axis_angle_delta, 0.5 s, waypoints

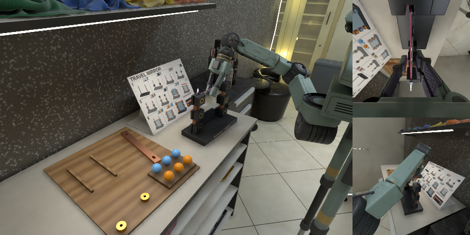R 671 -41 205, 6 48 -88, -99 12 -1, 20. Base. Camera 236 847 625, 50 -71 -50, -81 -59 1

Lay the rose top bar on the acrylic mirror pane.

position: 1.2 -0.5 5.2; rotation: -0.08 -0.16 0.98 3.4; gripper: 5.4
base: 0.0 0.0 0.0
